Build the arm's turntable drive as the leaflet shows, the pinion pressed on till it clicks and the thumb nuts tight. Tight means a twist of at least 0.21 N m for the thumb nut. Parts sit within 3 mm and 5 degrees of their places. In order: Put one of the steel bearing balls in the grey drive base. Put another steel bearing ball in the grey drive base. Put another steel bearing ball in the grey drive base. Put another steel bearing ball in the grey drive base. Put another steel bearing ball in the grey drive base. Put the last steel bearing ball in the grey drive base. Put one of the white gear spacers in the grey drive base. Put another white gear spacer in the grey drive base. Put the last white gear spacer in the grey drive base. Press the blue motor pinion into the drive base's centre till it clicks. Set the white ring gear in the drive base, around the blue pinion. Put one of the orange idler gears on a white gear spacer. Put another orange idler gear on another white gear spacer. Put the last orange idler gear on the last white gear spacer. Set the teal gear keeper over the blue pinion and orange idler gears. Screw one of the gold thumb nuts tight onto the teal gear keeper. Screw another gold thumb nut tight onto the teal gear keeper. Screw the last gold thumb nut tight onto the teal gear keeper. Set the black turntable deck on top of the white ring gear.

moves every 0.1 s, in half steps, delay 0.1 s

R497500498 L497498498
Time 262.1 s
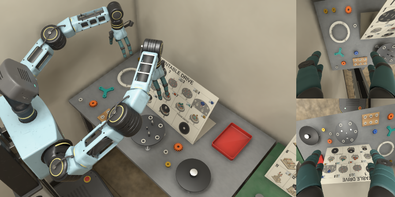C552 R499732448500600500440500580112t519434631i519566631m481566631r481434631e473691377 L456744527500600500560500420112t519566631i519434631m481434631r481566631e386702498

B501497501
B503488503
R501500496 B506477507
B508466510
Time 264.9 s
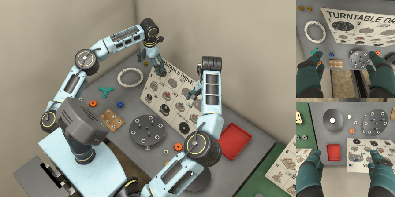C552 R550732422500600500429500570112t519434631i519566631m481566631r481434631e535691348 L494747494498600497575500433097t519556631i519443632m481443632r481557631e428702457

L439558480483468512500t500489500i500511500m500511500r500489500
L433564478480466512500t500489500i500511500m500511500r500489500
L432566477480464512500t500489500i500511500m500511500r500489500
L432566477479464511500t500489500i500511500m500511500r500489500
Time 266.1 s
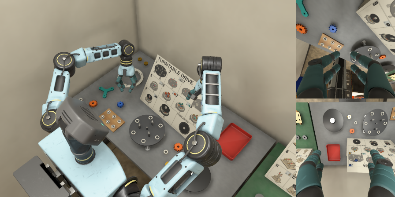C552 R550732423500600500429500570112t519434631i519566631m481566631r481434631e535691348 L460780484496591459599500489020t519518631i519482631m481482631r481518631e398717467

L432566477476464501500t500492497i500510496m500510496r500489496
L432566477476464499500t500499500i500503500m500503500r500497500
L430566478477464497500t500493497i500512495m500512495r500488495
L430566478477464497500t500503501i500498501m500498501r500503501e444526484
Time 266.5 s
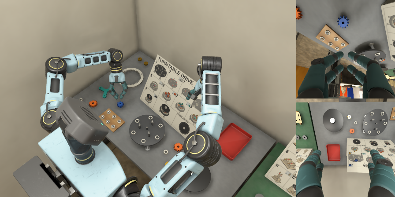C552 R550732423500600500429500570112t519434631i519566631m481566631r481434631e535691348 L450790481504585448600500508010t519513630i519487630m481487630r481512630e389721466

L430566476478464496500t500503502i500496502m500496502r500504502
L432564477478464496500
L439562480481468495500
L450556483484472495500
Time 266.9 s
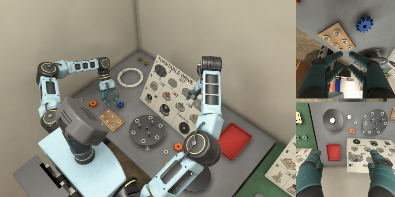C552 R550732423500600500429500570112t519434631i519566631m481566631r481434631e535691349 L437803477520577439595500531014t519515631i519485631m481485631r481514631e376727463

L469544488491482495500
L485530493
L495516496498496499500
hold
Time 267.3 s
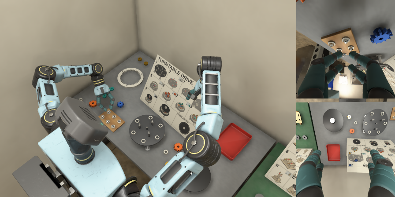C552 R550732423500600500429500570112t519434631i519566631m481566631r481434631e535691349 L433809476526573437592500539014t519515631i519485631m481485631r481515631e374730462

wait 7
L501496496
hold
hold
L501498496
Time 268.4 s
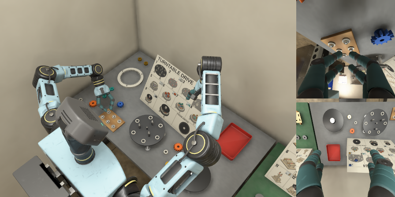C552 R550732423500600500429500570112t519434631i519566631m481566631r481434631e535691349 L433809476527573437592500539014t519515631i519485631m481485631r481515631e374730462

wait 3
L500504497
L498510499
L500522500
L499530502
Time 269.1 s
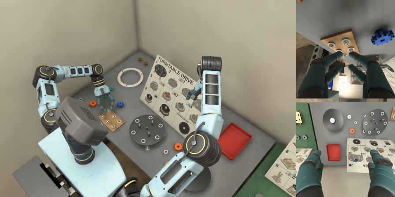C552 R550732423500600500429500570112t519434631i519566631m481566631r481434631e535691349 L433810476527573437592500539014t519515631i519485631m481485631r481515631e374730462

L500534500
L500532500
L500526497
L500516497
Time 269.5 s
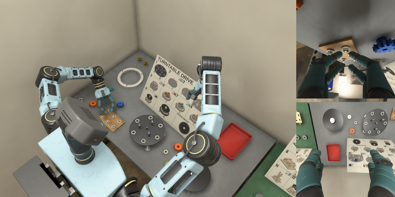C552 R550732423500600500429500570112t519434631i519566631m481566631r481434631e535691349 L433816477527573437592500539014t519515631i519485631m481485631r481515631e377732463

L500508497
hold
hold
hold
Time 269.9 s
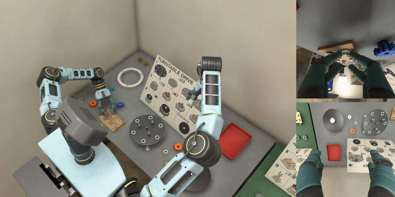C552 R550732422500600500429500570112t519434631i519566631m481566631r481434631e534691349 L433817477527573437592500539014t518515631i519485631m481485631r481515631e378733463

L500504497500502500500m500505500r500495500
hold
Lm500506500r500494500
Lm500506500r500494500
Lm500506500r500494500
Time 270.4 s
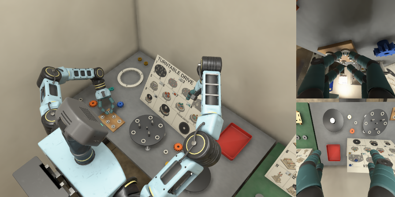C552 R550732422500600500429500570112t519434631i519566631m481566631r481434631e534691349 L434817477526573437592500538014t518515631i519485631m481489631r481510631e379733463

Lt500498499i500502499m500502499r500498499
Lt500495499i500507498m500505497r500495497
hold
Lt500496499i500507498m500505497r500495497
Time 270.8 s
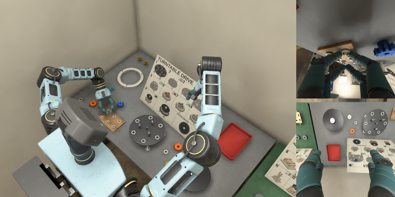C552 R550732422500600500429500570112t519434631i519566631m481566631r481434631e534691349 L434817476526573437592500538013t518514631i519485631m481493631r481507631e379733463

hold
hold
hold
hold
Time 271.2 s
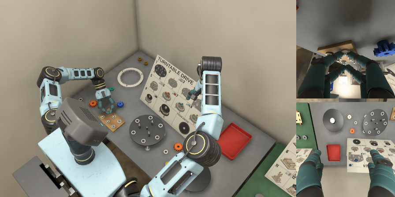C552 R550732422500600500429500570112t519434631i519566631m481566631r481434631e534691349 L434817477526573437592500538011t518513631i519486630m481494630r481506630e379733463

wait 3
L498500499
hold
L500498497
L498496496
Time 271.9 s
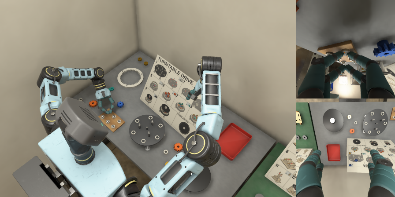C552 R550732423500600500429500570112t519434631i519566631m481566631r481434631e534691349 L434817477526573437592500538010t518513631i519486630m481494630r481506630e378733463

L498492496
L498488496
L500482497t501498499i500503499m500503499r500497499
L500478497
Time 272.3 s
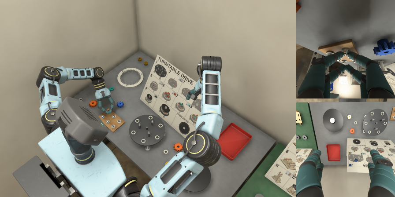C552 R550732423500600500429500570112t519434631i519566631m481566631r481434631e534691349 L433816477526573437592500538010t518513631i519487630m481494630r481506630e377732463

L500480497t500498499
hold
hold
hold
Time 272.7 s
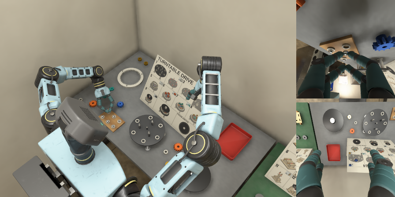C552 R550732423500600500429500570112t519434631i519566631m481566631r481434631e534691349 L433814476526573437592500538010t519513630i519487630m481493630r481506630e376732463

L501498498
hold
L502498497
L511494493502502501500
L521486489502506501500
L546474480500514500500
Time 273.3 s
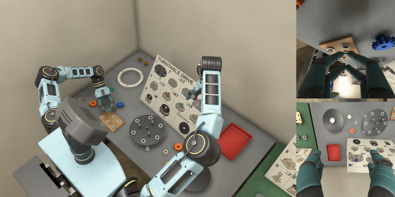C552 R550732423500600500429500570112t519434631i519566631m481566631r481434631e534691349 L434813476526573437592500538010t518513630i519487630m481493630r481506630e376732463

L571462472500522500500
L594452462500530500500
L607444457500534500500
L615438453501536498500
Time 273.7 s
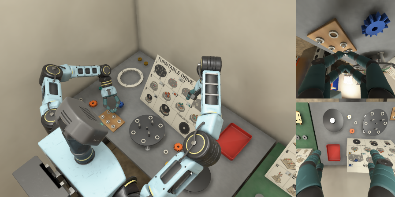C552 R550732423500600500429500570112t519434631i519566631m481566631r481434631e534691349 L444808472518573435596500528010t518513630i519487630m481493630r481506630e382730465

L618436450500536500500
L618436450500536500500
L619438449500536500500
L618444443498536499500e628486496
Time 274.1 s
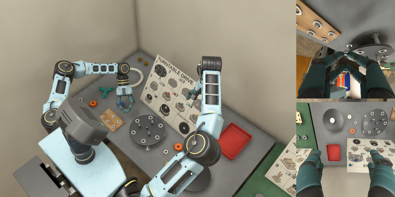C552 R550732423500600500429500570112t519434631i519566631m481566631r481434631e534691349 L463798464504573432600500506010t518513630i519487630m481493630r481506630e398728467

L617452435500536497500
L612468422501536498500
L604486409501536498500
L589506400500534500500
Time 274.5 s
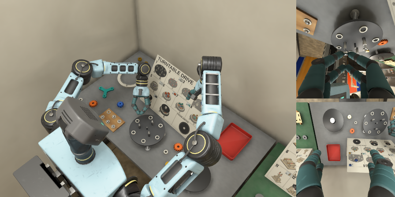C552 R550732423500600500429500570112t519434631i519566631m481566631r481434631e535691348 L482790454490573433599500485010t518513630i519487630m481493630r481506630e419726465

L573520400500532500500e601518455
L555526411501528498500i500504499m500504498r500496498
L541524425500522497500t500497499i500505499m500505498r500495498
L528518445500516497500
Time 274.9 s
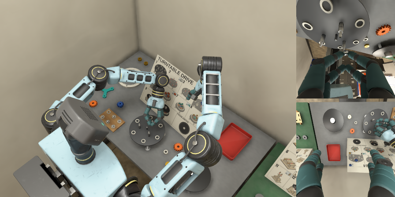C552 R550732422500600500429500570112t519434631i519566631m481566631r481434631e535691348 L496793436475573437593501464010t518513630i519487630m481493630r481506630e439729456

L518512464500510500500t500498500i500503499m500503499r500497499
hold
L502502491500502500500
Lt500497499i500504499m500504499r500496499
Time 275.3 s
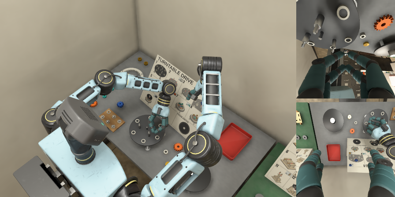C552 R550732422500600500429500570112t519434631i519566631m481566631r481434631e535691348 L499795430471573438591500458010t518513631i519487631m481493630r481506630e443731454

hold
hold
hold
hold
